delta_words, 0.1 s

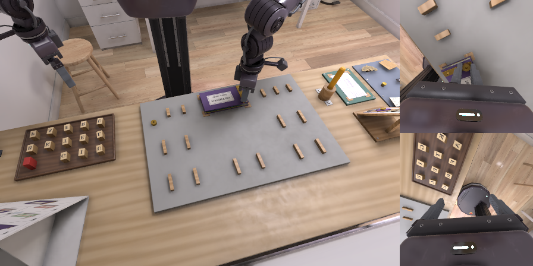R -422 445 509, 0 100 0, -67 0 74, 110. L 145 575 524, 0 100 0, -25 0 -97, 19. Base. Camera 629, -2 84 54, 100 2 0

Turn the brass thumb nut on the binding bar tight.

R right 0 tipaway 0 L right 0 cw 22 open 11 B500500500
